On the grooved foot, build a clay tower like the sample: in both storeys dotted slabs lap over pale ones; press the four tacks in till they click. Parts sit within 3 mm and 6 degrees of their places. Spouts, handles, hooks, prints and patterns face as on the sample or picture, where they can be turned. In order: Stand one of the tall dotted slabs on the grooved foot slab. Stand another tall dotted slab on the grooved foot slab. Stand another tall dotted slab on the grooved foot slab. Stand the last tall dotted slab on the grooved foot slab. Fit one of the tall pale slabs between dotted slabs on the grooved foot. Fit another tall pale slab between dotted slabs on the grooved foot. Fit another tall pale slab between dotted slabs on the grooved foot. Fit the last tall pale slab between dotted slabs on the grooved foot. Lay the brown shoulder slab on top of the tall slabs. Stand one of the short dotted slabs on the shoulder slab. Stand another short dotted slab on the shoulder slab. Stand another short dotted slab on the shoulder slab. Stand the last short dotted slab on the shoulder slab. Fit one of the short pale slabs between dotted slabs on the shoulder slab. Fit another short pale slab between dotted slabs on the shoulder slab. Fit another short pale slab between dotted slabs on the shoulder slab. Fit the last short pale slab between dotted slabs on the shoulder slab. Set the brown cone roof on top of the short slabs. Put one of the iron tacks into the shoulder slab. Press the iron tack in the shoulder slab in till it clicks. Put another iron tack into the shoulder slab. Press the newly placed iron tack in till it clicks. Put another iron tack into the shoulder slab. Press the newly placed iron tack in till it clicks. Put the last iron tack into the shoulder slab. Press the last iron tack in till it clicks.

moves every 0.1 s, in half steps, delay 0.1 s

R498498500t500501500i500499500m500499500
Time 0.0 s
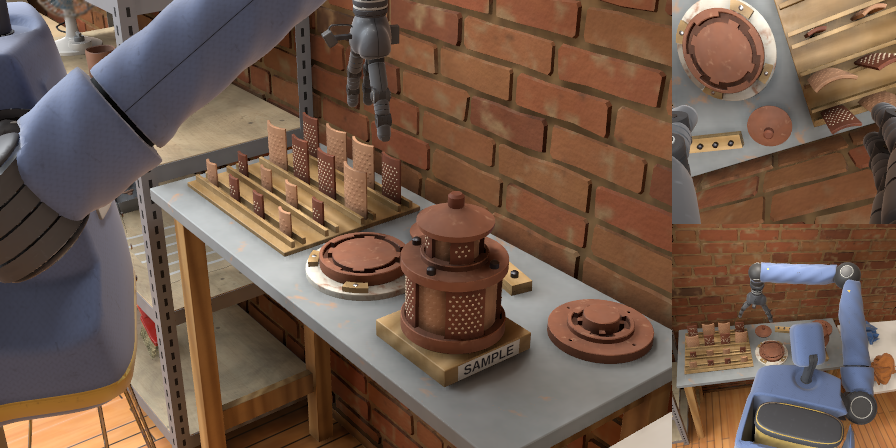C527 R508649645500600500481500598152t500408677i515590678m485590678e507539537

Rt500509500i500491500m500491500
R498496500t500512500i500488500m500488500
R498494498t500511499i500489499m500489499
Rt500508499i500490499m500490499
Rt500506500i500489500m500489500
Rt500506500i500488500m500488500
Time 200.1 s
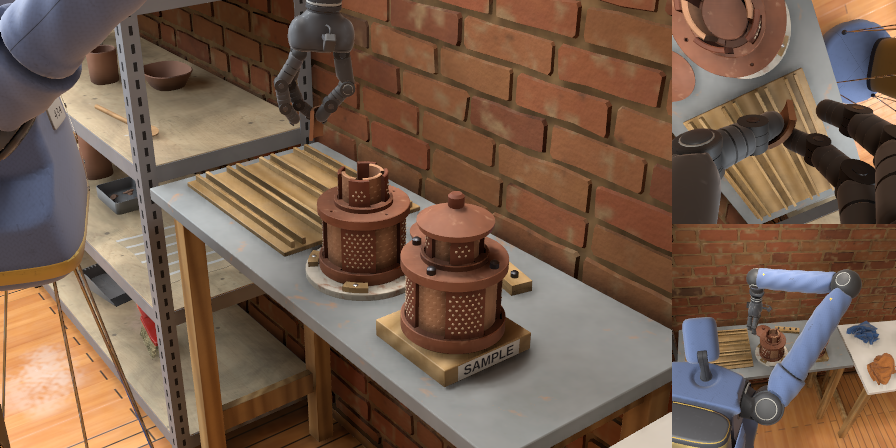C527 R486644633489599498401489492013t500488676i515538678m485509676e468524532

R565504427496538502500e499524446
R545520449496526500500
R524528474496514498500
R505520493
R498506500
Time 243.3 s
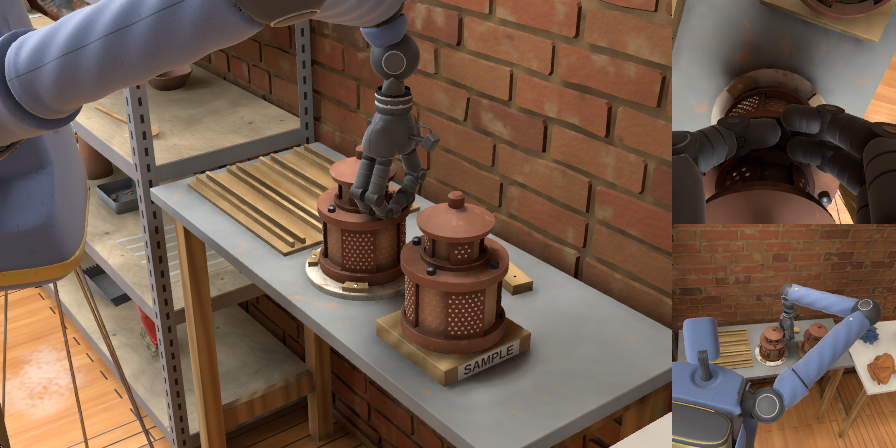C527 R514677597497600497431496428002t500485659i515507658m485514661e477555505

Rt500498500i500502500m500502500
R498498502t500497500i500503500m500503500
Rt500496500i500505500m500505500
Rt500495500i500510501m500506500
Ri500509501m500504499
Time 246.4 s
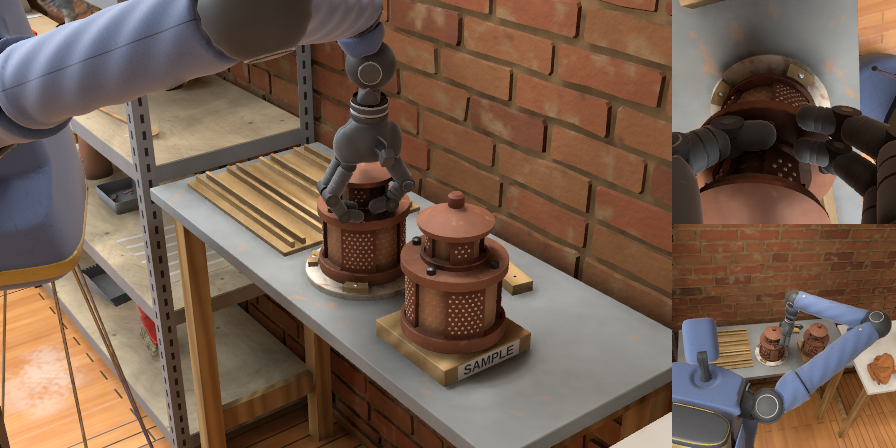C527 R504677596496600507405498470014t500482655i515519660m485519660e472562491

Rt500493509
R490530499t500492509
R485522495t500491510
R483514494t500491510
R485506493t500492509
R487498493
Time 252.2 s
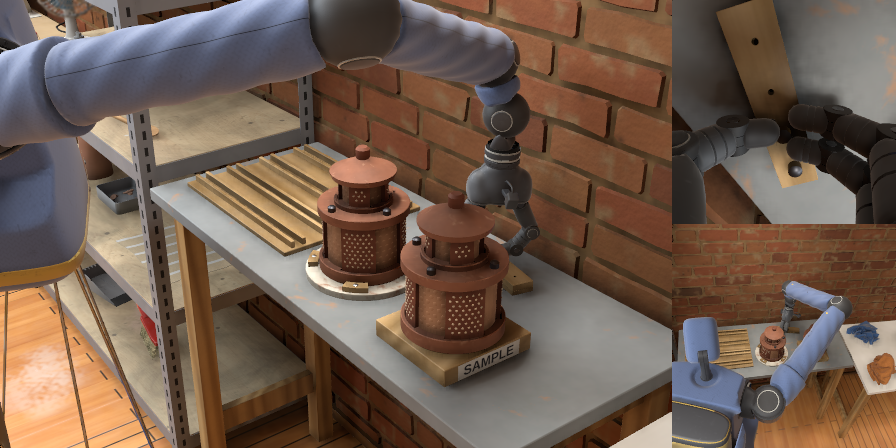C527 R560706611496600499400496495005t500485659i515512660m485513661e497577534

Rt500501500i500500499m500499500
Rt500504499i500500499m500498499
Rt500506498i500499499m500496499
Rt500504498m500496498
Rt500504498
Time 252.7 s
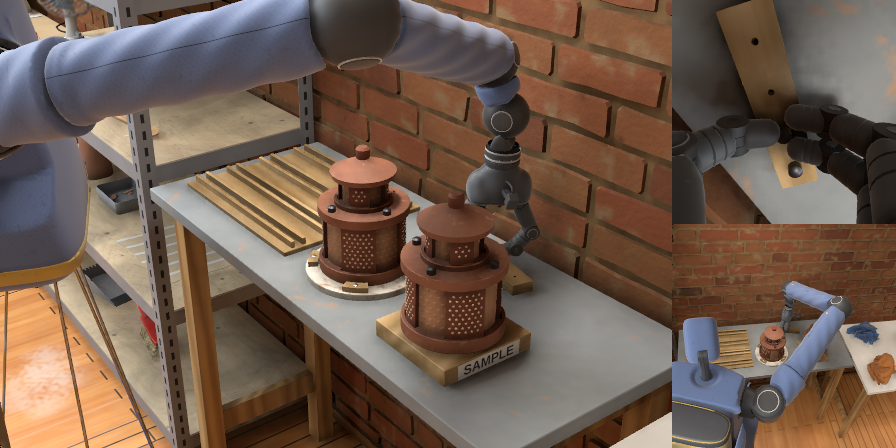C527 R560706611496600499400496495004t500485659i515510659m485514660e497577534

Rt500504498m500495498
Ri500499500
Rt500505498m500494498
hold
R498490500i500499499m500494497
R496478500t500505497e498490504
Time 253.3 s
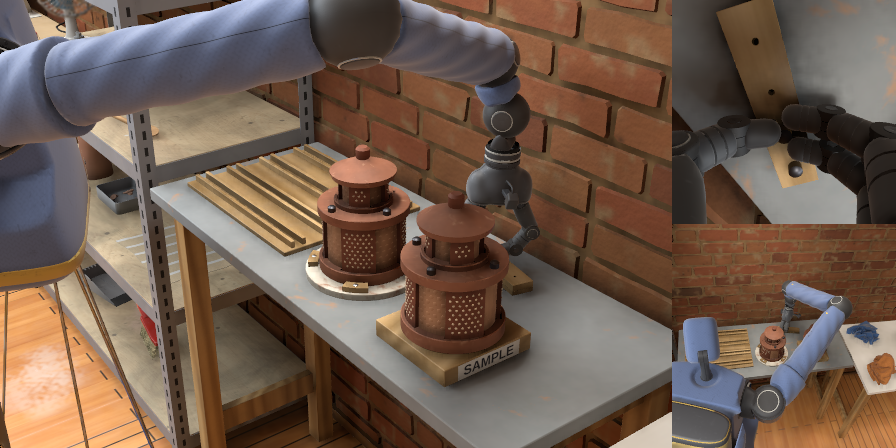C527 R560706611496600499400496495002t500486659i515507659m485514661e497577534

R494458503500498500500i500499500m500493497e494476505
R492436505500492500500
R485428508500476500500
R475430513500458500500
R468438517498444500500
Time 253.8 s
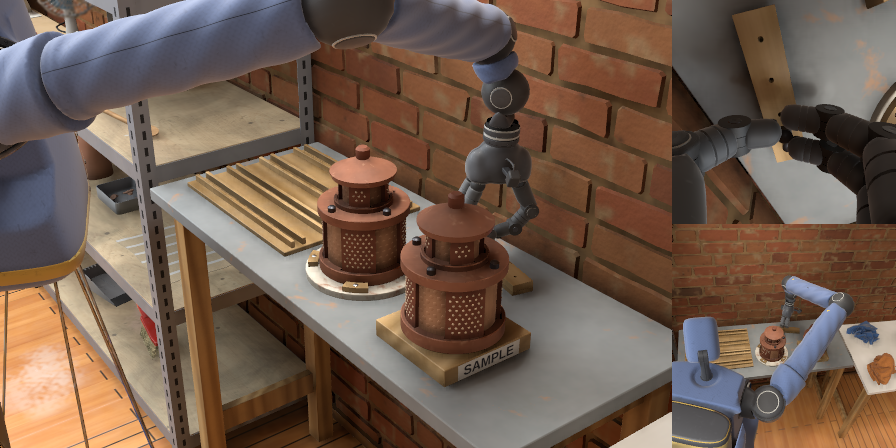C527 R558693612496600499402496483002t500486659i515507659m485514661e493566533

R464444520498436500500e484448522
R460450522500430500500e482446520
R458454520500428502500
R458458520500428502500
R460462520500428500500e489476507
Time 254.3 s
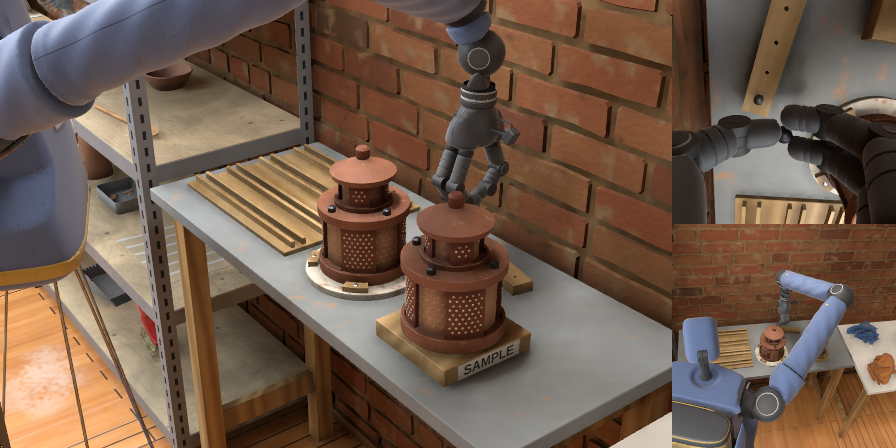C527 R549680617497600497425496434002t500486659i515507659m485514661e489554537

R460466520500428500500e494488501
R460468520498428500500e492484505
R460468520500430500500e487472509
R458472522500428500500e483466512
R458474520500428500500e483466512
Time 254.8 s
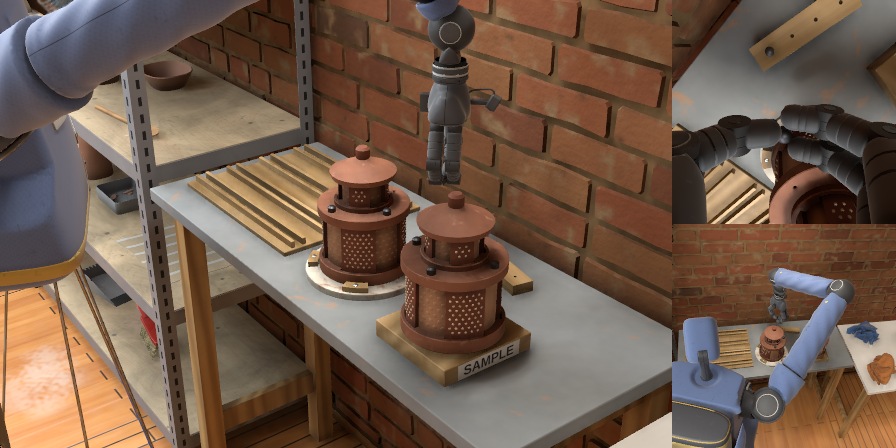C527 R539672622500600495482495402002t500486659i515507659m485514661e485546538

R458478520500428502500e492486503
R460480520500428502500e499504494
R462486520500430500500m500492496
R464492518500434500500
R466498517500444500500
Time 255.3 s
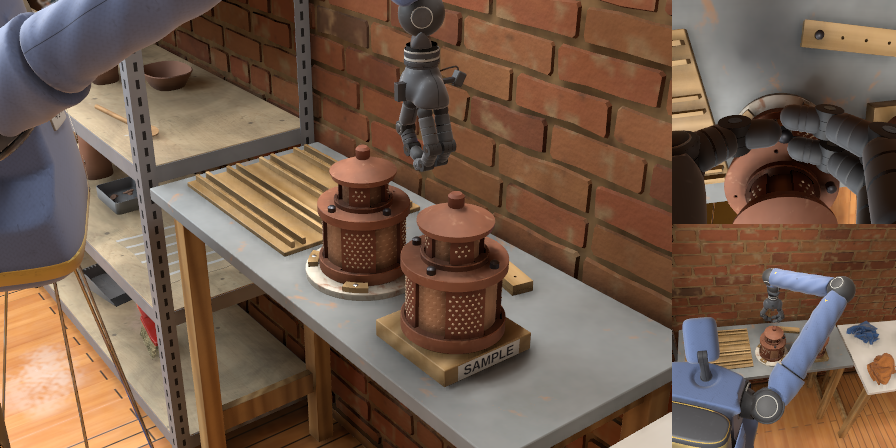C527 R529667627503600496546495411002t500486659i515506659m485514661e481541538

R475512513500460502500
R485526508500478502500
R494526503500490500500
R498512502
hold
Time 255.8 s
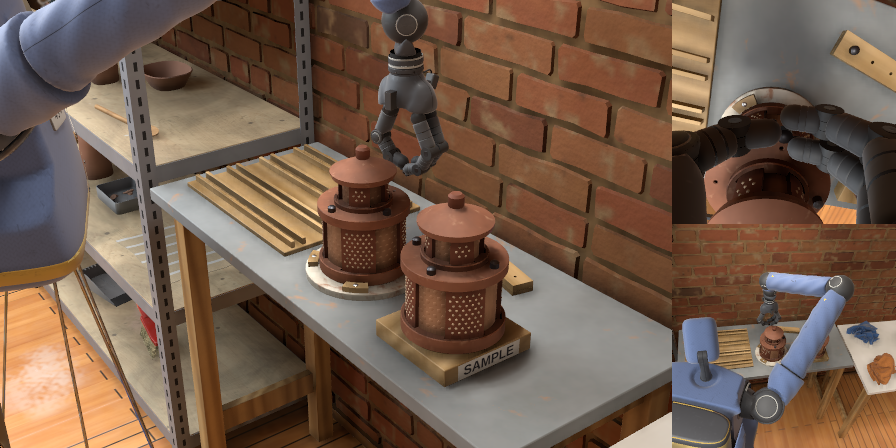C527 R524671629503600497572495431002t500486659i515506659m485514661e482541539

hold
hold
R489500493
R483500486
R478500482
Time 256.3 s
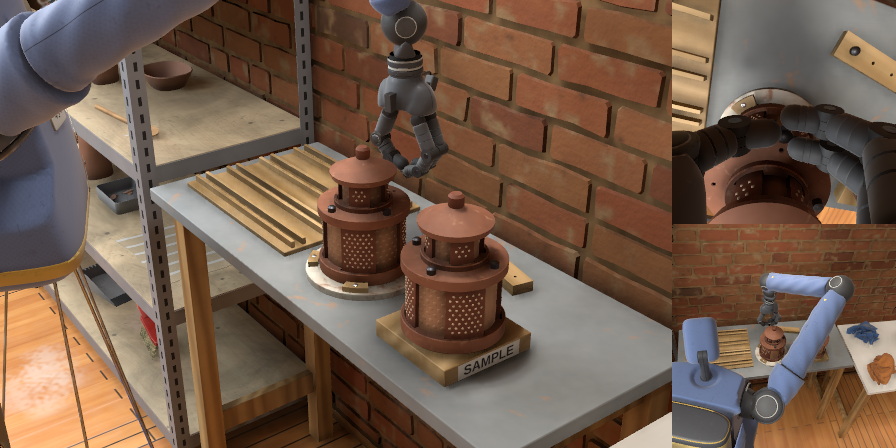C527 R524672629503600497572495431002t500486659i515506659m485514661e481541539

R480500482
R480504484
R483506486
R489510491
R494514497
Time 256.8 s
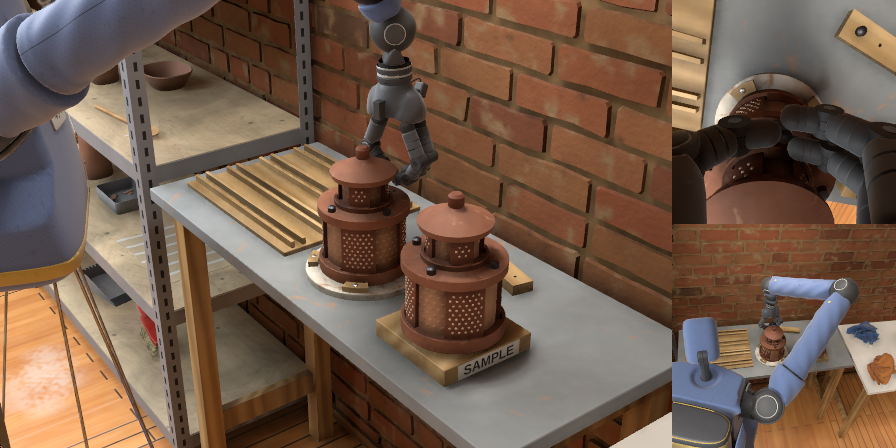C527 R519673624504600497572495431002t500486659i515506659m485514661e480541533

R496512500
R496508502
hold
R498500502
hold
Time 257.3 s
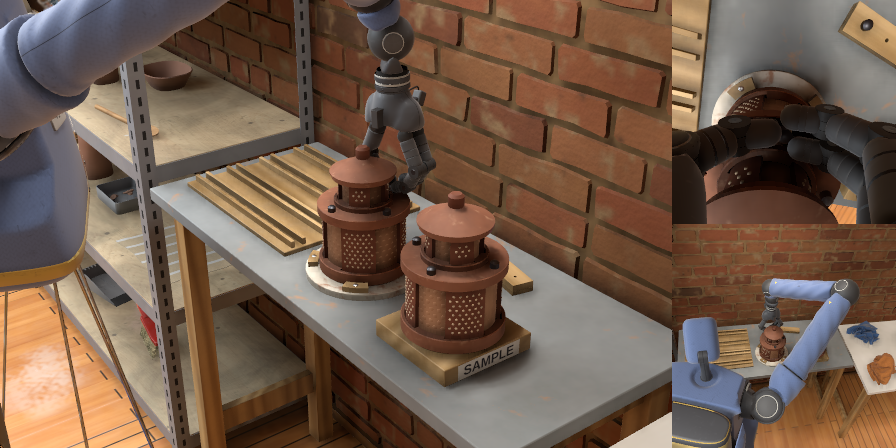C527 R518676624503600497572495431002t500486659i515506659m485514661e481543533

hold
Rt500502499m500496498
Rt500499500m500499500
Rt500498500i500502500m500502500
Rt500497500i500503500m500503500
Rt500496500i500505500m500505500
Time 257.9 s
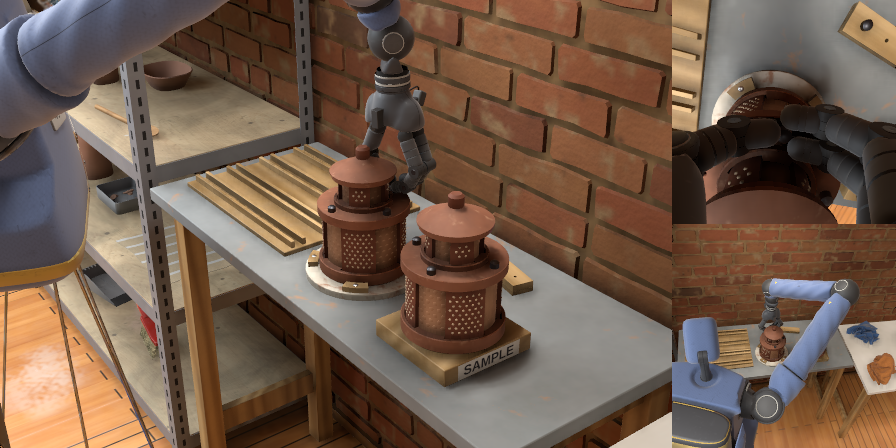C527 R518676624503600497572495431003t500485659i515507659m485514661e481543533

Rt500494500i500510501m500506500
Rt500496500i500510501m500503499
hold
hold
hold
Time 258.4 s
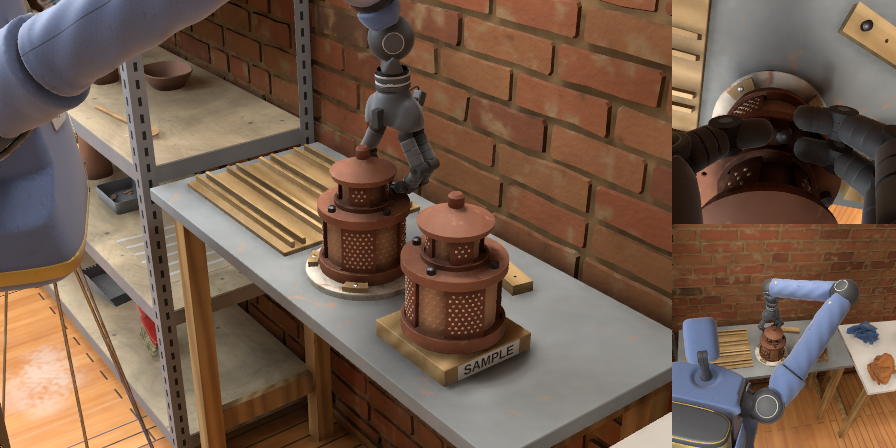C527 R518676624503600497572495431017t500479659i515518659m485520660e481543533

hold
hold
R502482502498506500500e496490504
R506470497498514500500
R507476485496530502500
R505490469492544505500
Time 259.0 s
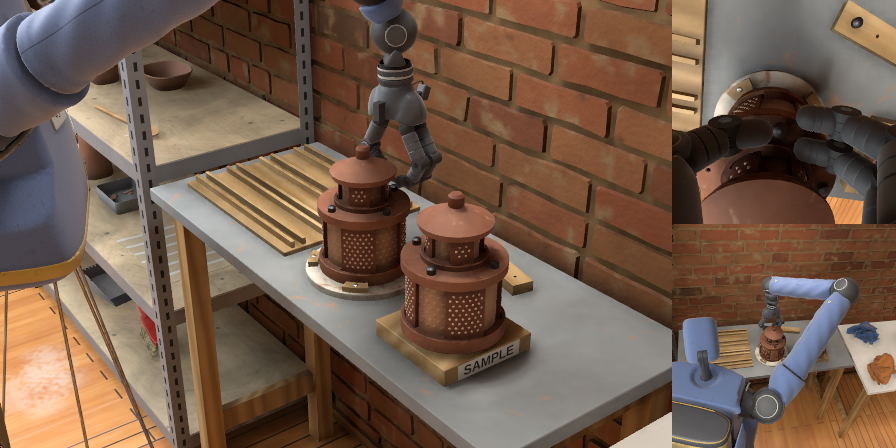C527 R519673622502600495564495423018t500479659i515519660m485520660e480541533

R506498459493552507500
R506500459493552507500
R501504468494538505500
R496506482496522502500
R495506494498510500500e504506502
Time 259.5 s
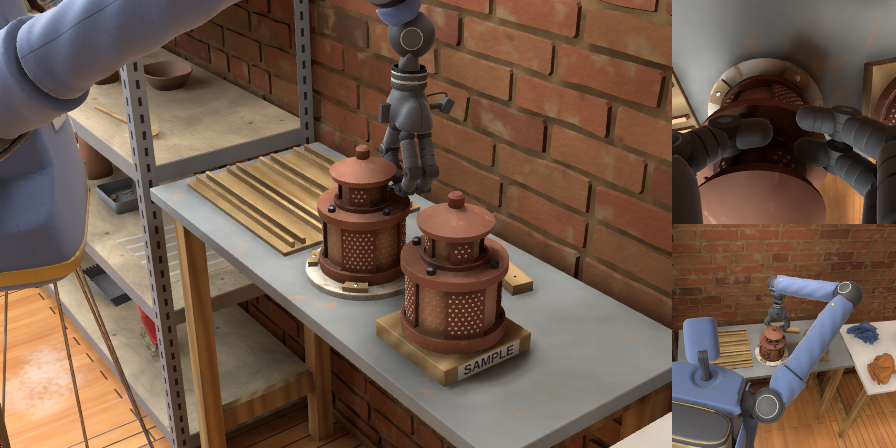C527 R521674613495599491532493406018t500479659i515519660m485520660e481544529

R498506500
R498508502
R496510500
R496514498
R496520498
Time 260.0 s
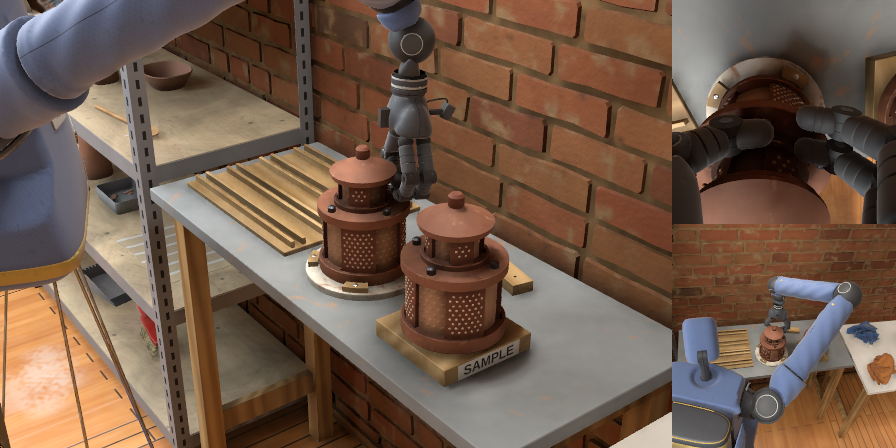C527 R520676613495599492530494405016t500481657i515519660m485520660e482545529

R496524498t500498502
R496528496t500497503
R496530496t500496504
R495532494
R495532494t500495507
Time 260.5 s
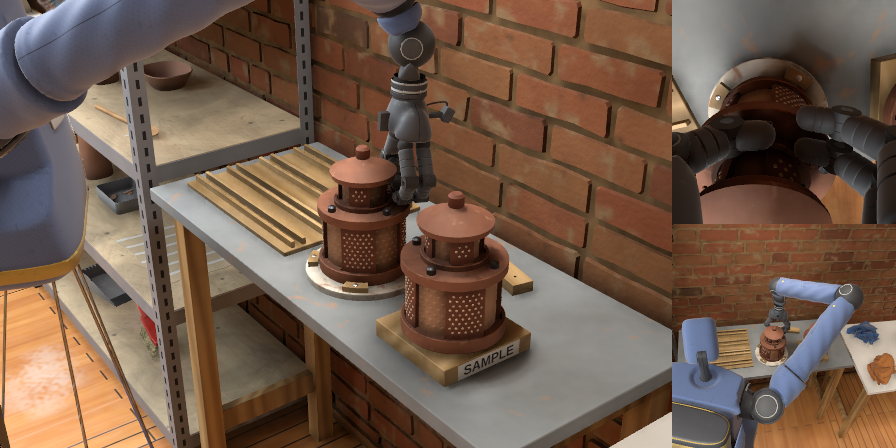C527 R520677613494600494530496405015t500482654i515519660m485520660e482547527

hold
Rt500494509
hold
R495530494t500493510
R499522490
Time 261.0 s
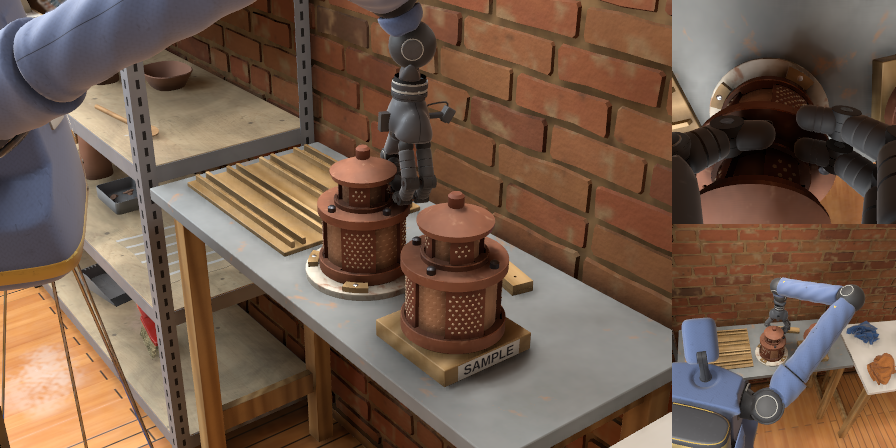C527 R520676613494600495530497405016t500481656i515519660m485520660e482548526

R501514486t500492510
R501506488
R499498492t500496505
R500490496t500499502
R500482502t500501500
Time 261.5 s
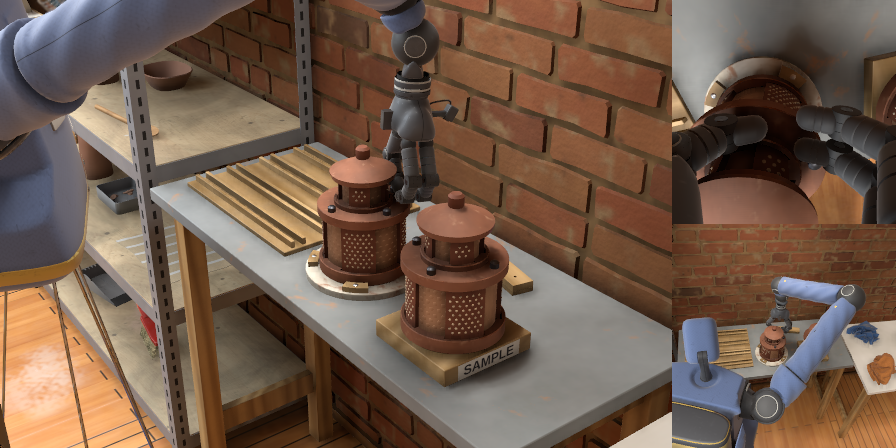C527 R521675611494600493530496405023t500474665i515519660m485520660e481547525

R499476514t500502498
R501476528t500504495e502484536
R504484544t500504495
R506490556t500503496
R505494554
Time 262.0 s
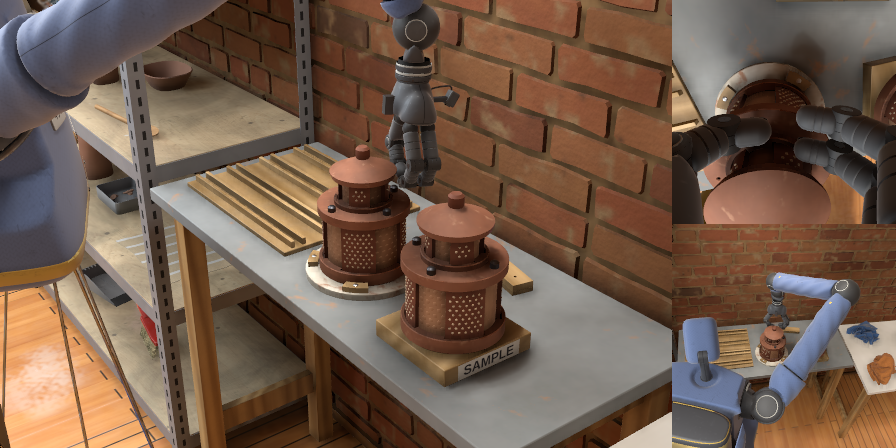C527 R523671617495599491530493405019t500478660i515519660m485520660e481543532

R504496542
R500496524
R497498510
hold
hold
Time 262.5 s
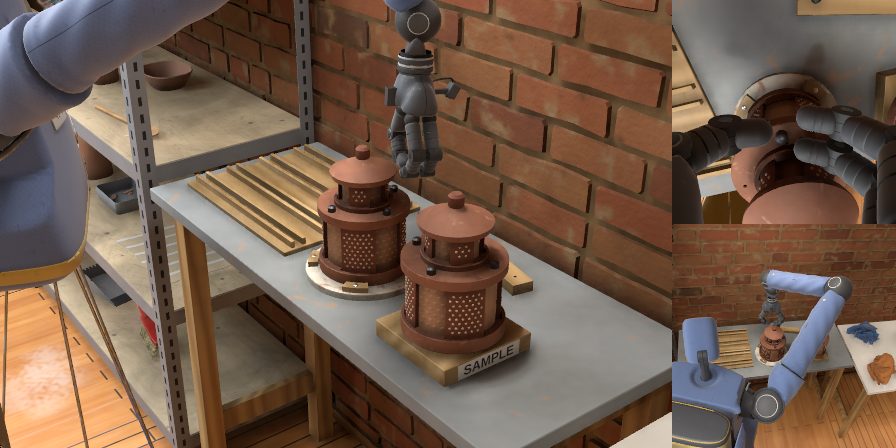C527 R524670624495599491530493405018t500479659i515519660m485520660e483543540

R502466502500508500500
R508436501500518500500
R516428498500536498500
R524444496500552498500e493492491
R534462497500566498500
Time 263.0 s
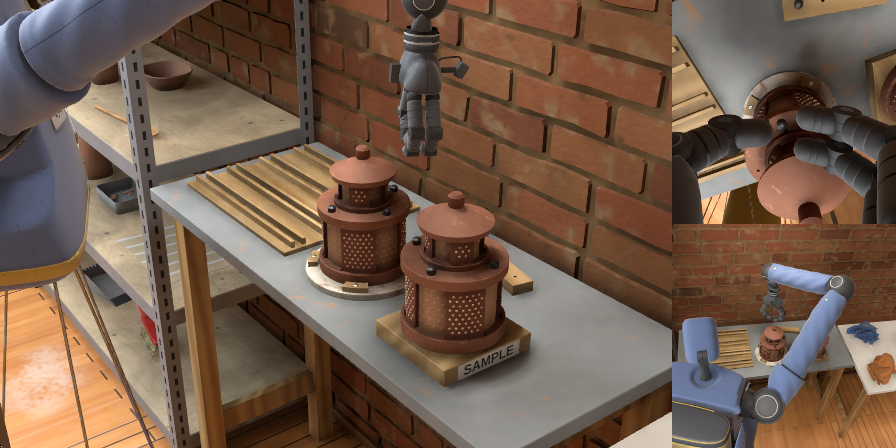C527 R526659624494599492511493401018t500479659i515519660m485520660e481540539

R538480498502572498500
R538496496500574496500e507516493
R536506494500574496500e504506502
R534512499500574496500e510516501
R536520498500576496500
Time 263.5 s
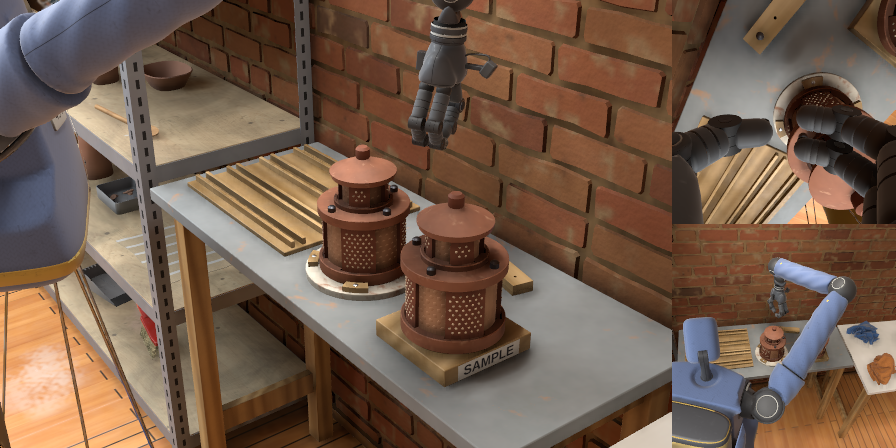C527 R537656623493600497447494415018t500479659i515519660m485520660e481541537

R536532496498576496500
R538538496498574496500
R536548496498574496500
R536558496498574496500
R534574497498572498500e530566501
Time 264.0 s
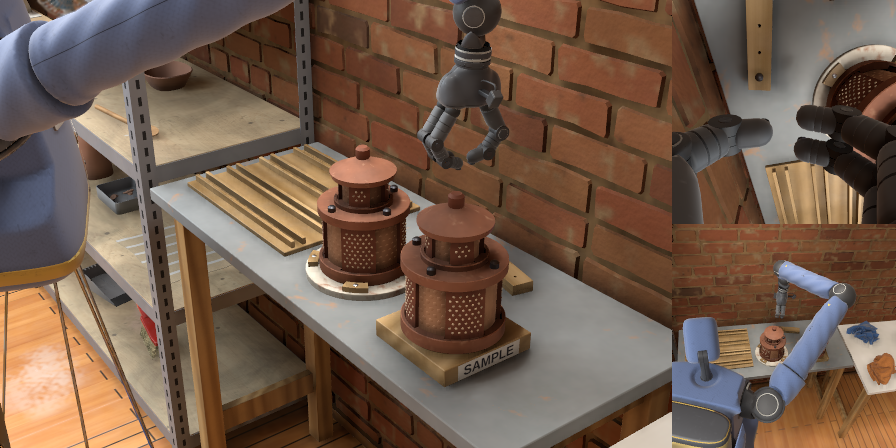C527 R547667621495600500405495470018t500479659i515519660m485520660e488553535

R532588497498568498500e531570505
R526600497498556498500e533580505
R518600498498540498500e528576503
R508584501500524498500e520560502
R502560502500510498500
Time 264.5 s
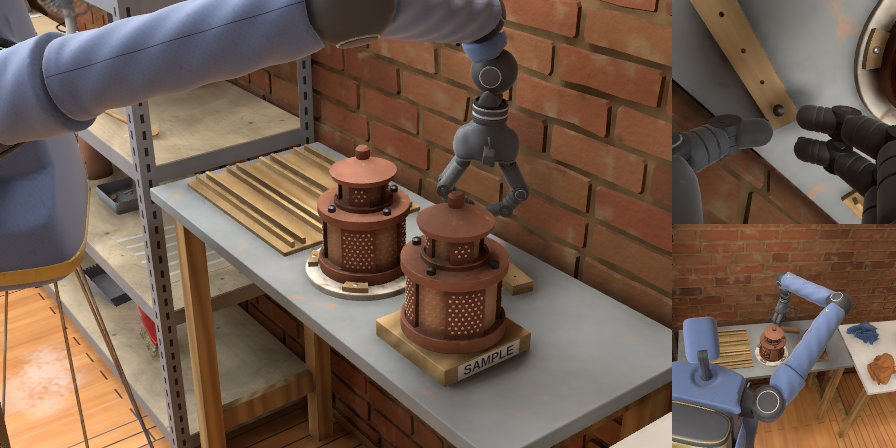C527 R555694620495600500402495521018t500479659i515519660m485520660e496574536

R498530502
hold
hold
R498496500
R498500500
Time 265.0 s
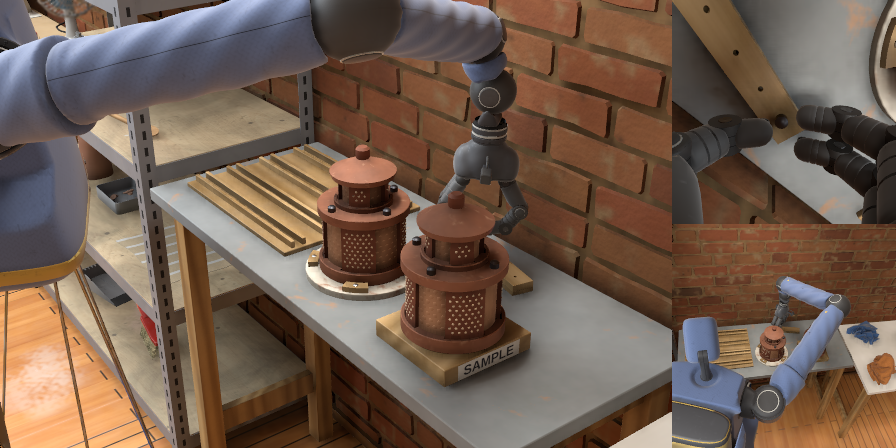C527 R555699620496600500403496522018t500479659i515519660m485520660e497576536

R500514500
R500526502
R498528502
R496522500
R496514500
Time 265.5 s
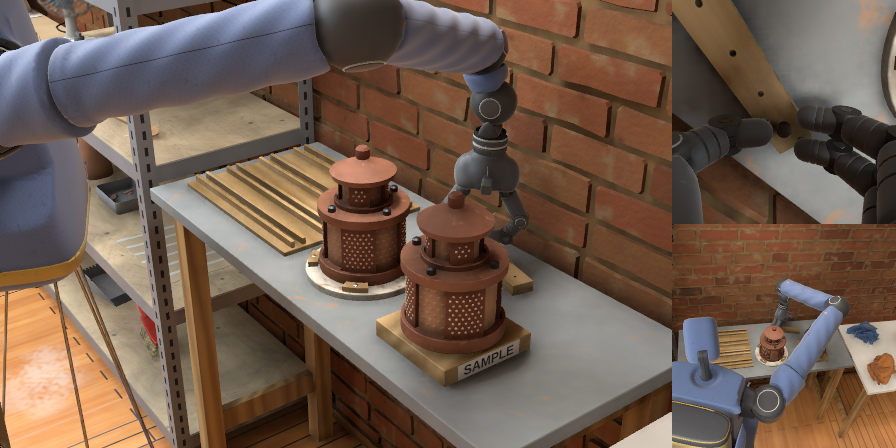C527 R555704620496600500403496522018t500479659i515519660m485520660e498579537

R498508502
R498502502
hold
hold
Rt500504500i500496501m500496500
Rm500495500
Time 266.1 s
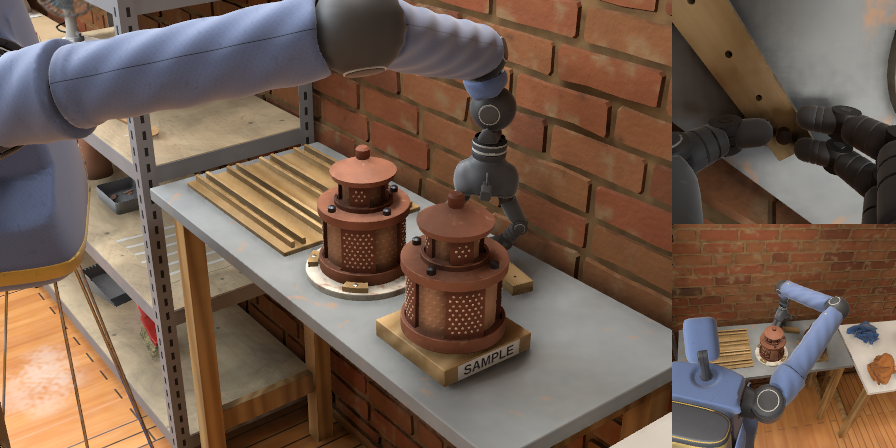C527 R555706620496600500403496522018t500479659i515519660m485520660e498581537

Rt500504500i500495500m500495500
R498498500500502500500t500504500i500495500m500495500
Ri500495500m500495500
Rt500504500i500495500m500495500
Rt500499500i500495500m500500499
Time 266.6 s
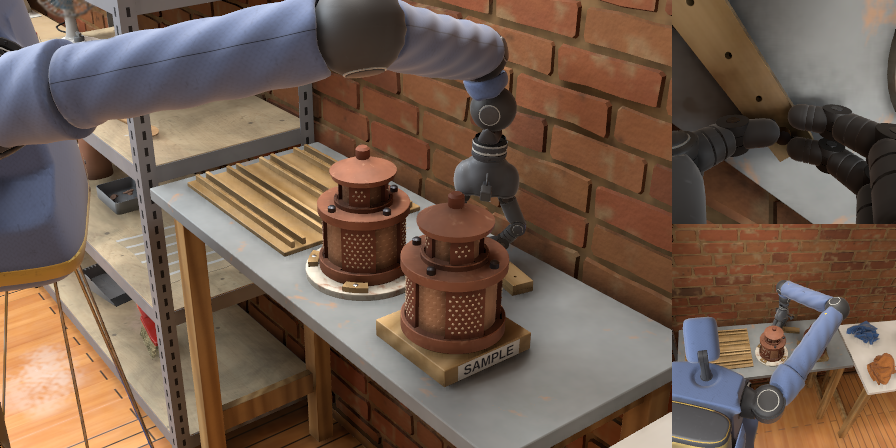C527 R555706620496600501403496523005t500485659i515512660m485513661e498581536

R498498502t500501498i500499499m500498498
Rt500502498i500499499m500497498
Rt500505497i500499498m500495498
hold
Ri500498499
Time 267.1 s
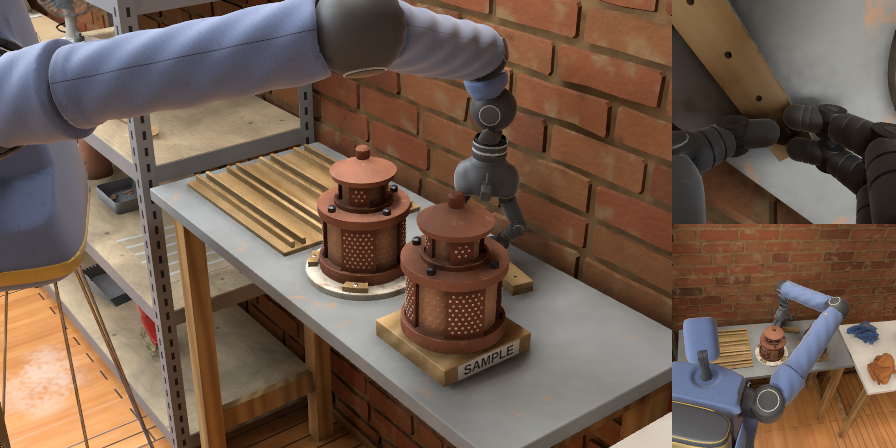C527 R555706620496600501403496523004t500485659i515508659m485513660e498581536

Rm500494498
hold
hold
R498484502
R496468502
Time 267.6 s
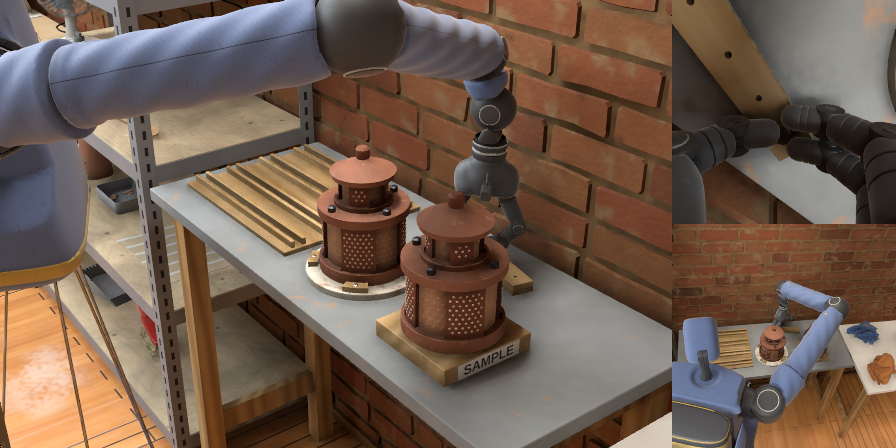C527 R555706620496600501403496523003t500485659i515507658m485513661e498581536

R496440500
R492418501500504500500e487458495
R482402504500512500500e483450492
R473398507500522500500e481448490
R461400508498532500500e473434493
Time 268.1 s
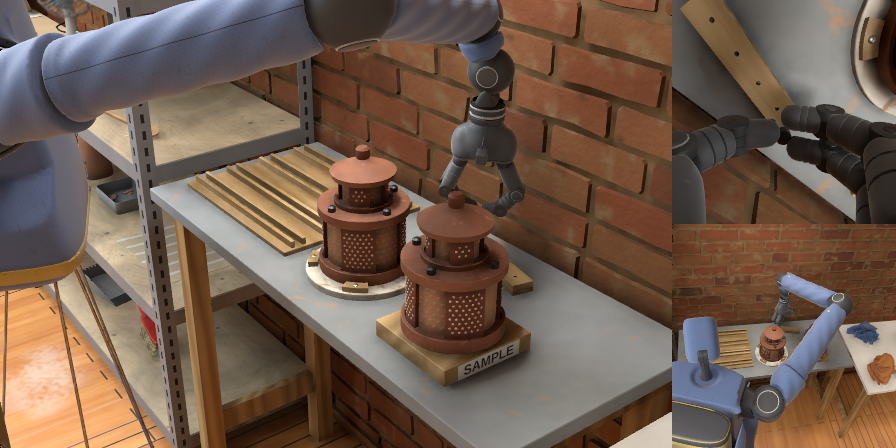C527 R553687621496600501404496529003t500485659i515507658m485513661e495572534

R451404511498542500500e471432491
R437410512500552502500e467428489
R431416513500558502500e468442481
R423424514500564502500e468448481
R421436514500568502500e470454481
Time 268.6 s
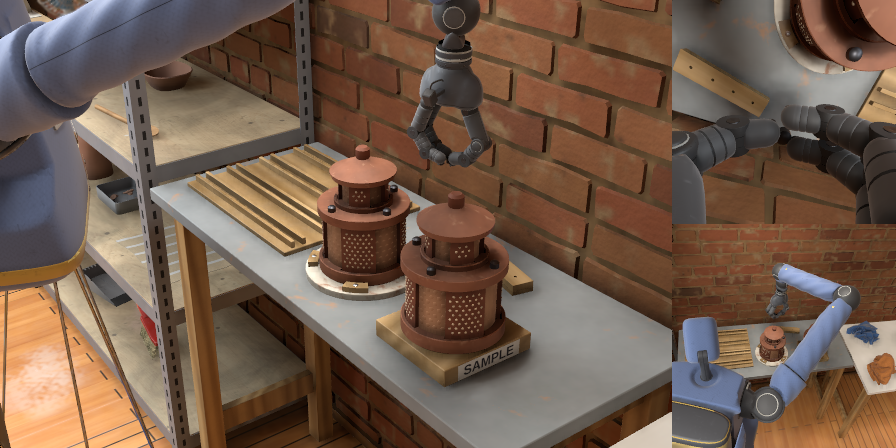C527 R536662624498600503431497572003t500485659i515507658m485513661e484550528

R419444516500570502500e476468480
R417452516500570502500t500505498i500499500m500493497e476470484
R417464516500570502500e475466488
R417470516500570502500e483476488
R417480516500570502500e493496487
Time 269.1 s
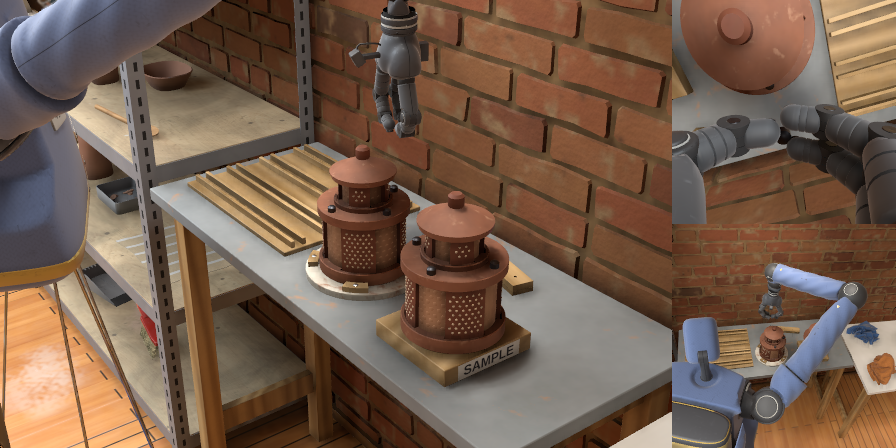C527 R517651628501600504482496598002t500485659i515506658m485513661e478541525

R417488516500572502500e499506488
R419502516500572502500e505512493
R419514516500570502500e508510499
R421534516500566502500e501492512
R429552515500560502500e506498518
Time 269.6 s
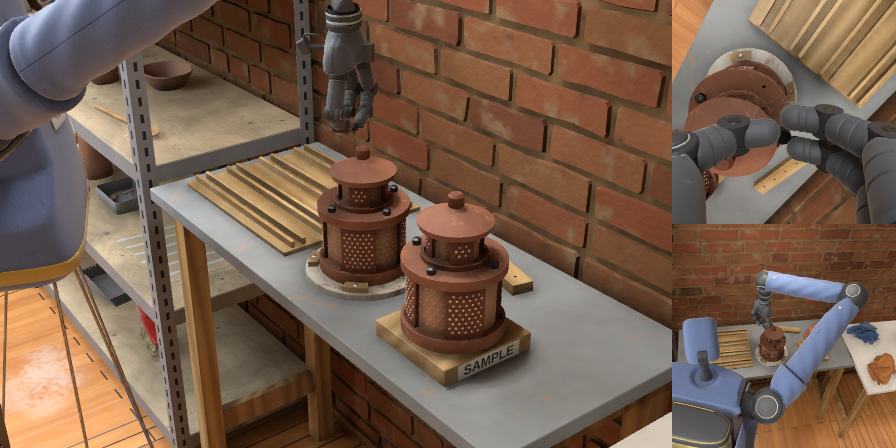C527 R496652632503600504545495589002t500485659i515506658m485513661e477541523

R447570511500544502500e522524516
R465580508502528502500e531546513
R484566504502514502500e527542507
R492548501
R496522500
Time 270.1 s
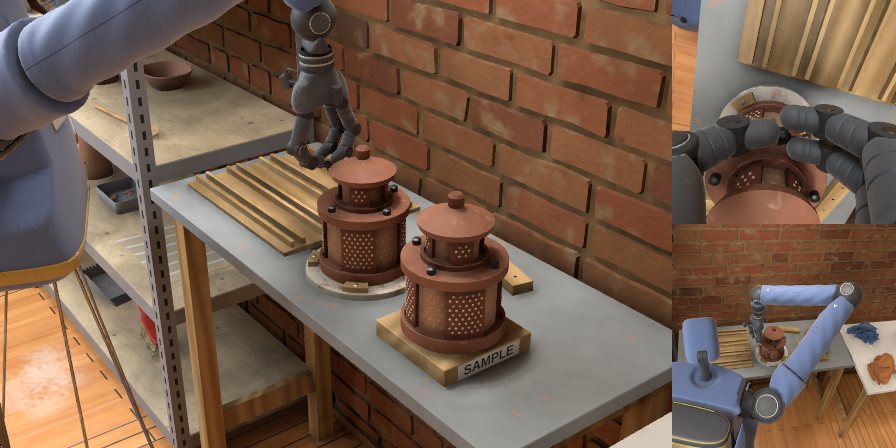C527 R487670634503600503569496572002t500485659i515506658m485513661e482545529

R496506500500500500500
hold
hold
R506498495
R515500488
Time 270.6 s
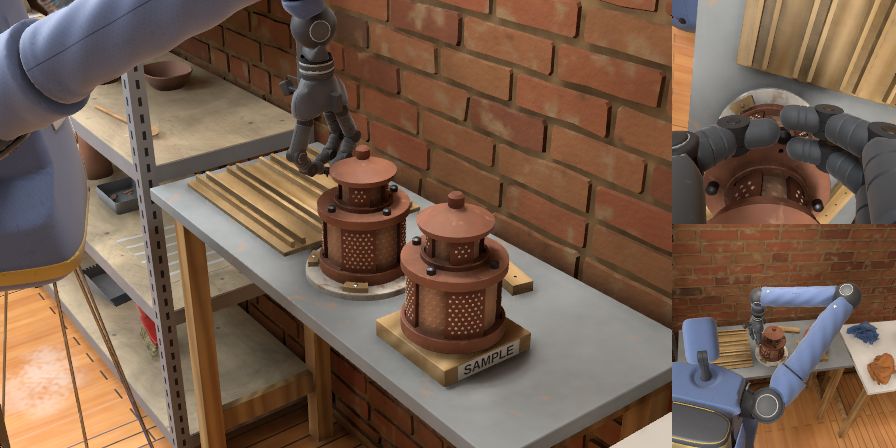C527 R487672634503600503569496572002t500485659i515506658m485513661e483547529

R519500484
R517502484
R515504486
R513506489
R509510493
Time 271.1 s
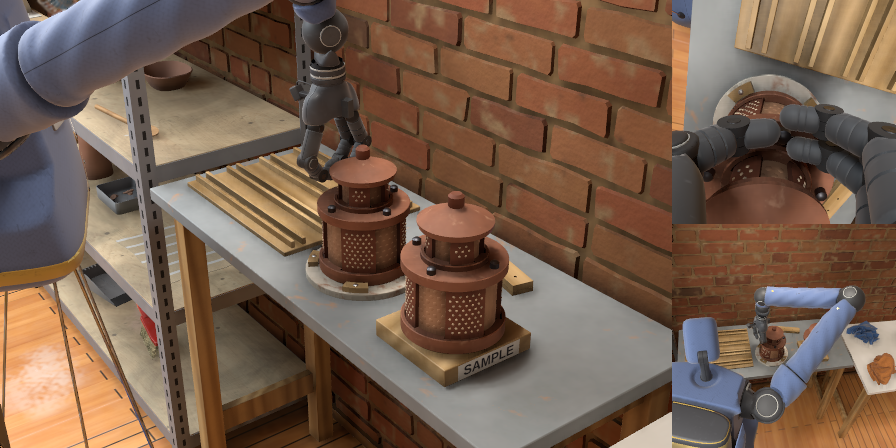C527 R491673629503600503569496572002t500485659i515506658m485513661e483549525

R502514498
R498512500
R496508502e502502500
hold
hold
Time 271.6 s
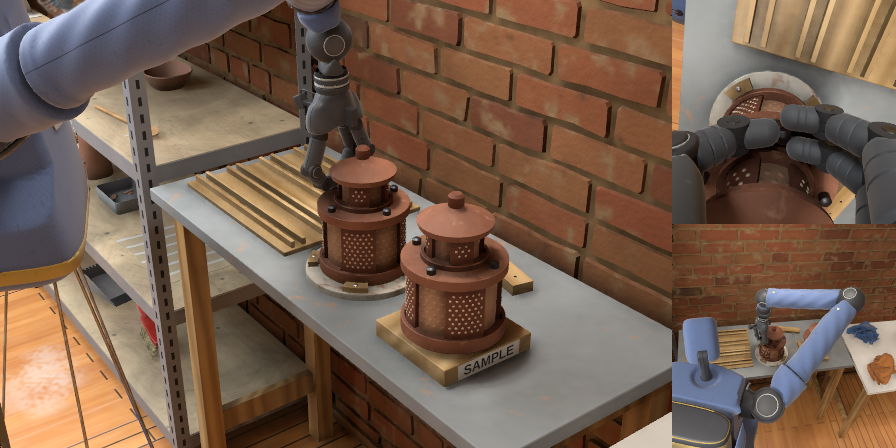C527 R493676628503600503569496572002t500485659i515506658m485513661e484551524

hold
Rt500504498m500494497
Rt500501499m500498499
Rt500499500i500501500m500501500
Rt500498500i500503500m500502500
Rt500496500i500504500m500504500
R498498500t500495500i500505500m500505500
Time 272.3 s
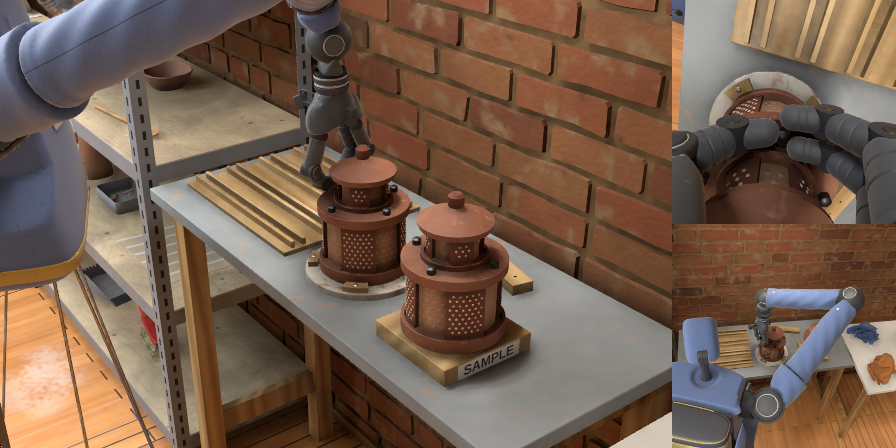C527 R492676628503600503569496572004t500484659i515507658m485514661e483551524

Rt500495499i500510501m500505499
Rt500497499
Ri500507501
Ri500504501
Ri500502501
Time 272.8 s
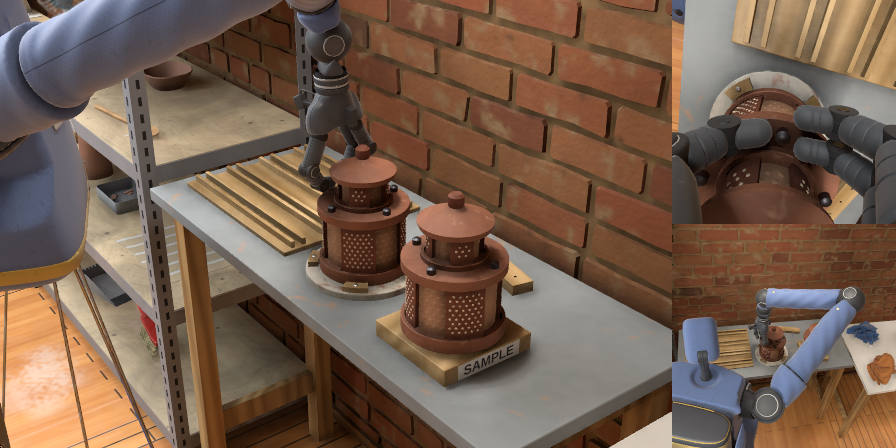C527 R493676628503600503569496572017t500479658i515518659m485520660e483551524

hold
hold
R499482506500506498500t500501500
R501470512498512496500
R516476515493524493500m500499500
R530492515491534489500
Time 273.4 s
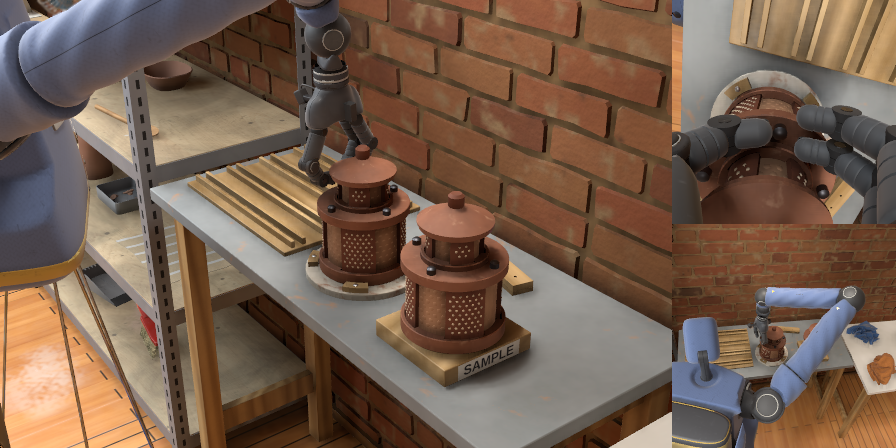C527 R493673629504600502572495569018t500479658i515519660m485520660e483549526

R538500514489540489500
R537500512489538489500e509490555
R527502505493528493500e506496540
R514504503495516494500e504500524
R506508499
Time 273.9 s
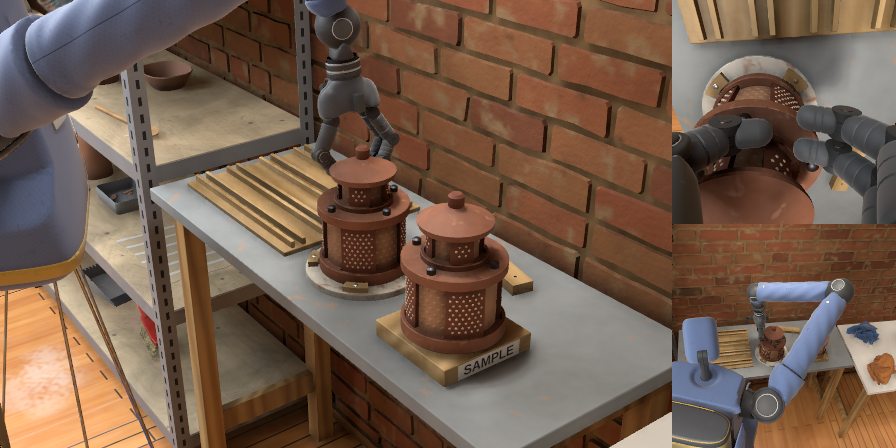C527 R502673631511599491590494544017t500479658i515519660m485519660e485546539

R500508502498502498500
R498508500
R496510500500500500500
R498514500
R498520498t500499501
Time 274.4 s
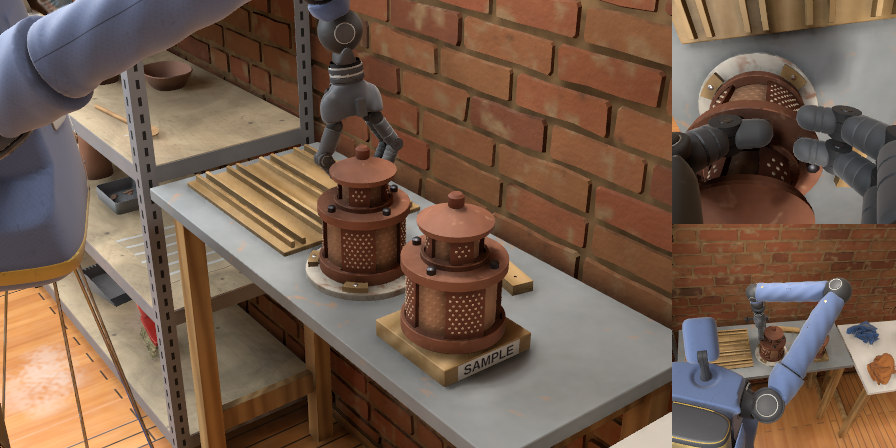C527 R503675631512599490591493541017t500480657i515519660m485519660e486547541

R500524498
R500530498t500498503
R500532498t500497505
R502534496
Rt500495507
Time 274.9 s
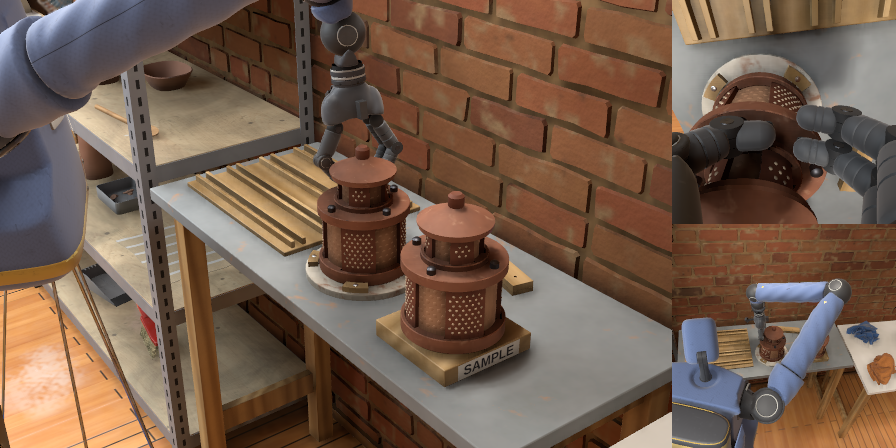C527 R503676631509599489591496541015t500482654i515519660m485519660e487549541

R502534498t500495508
Rt500494509
hold
R502532498t500493510
R506524499
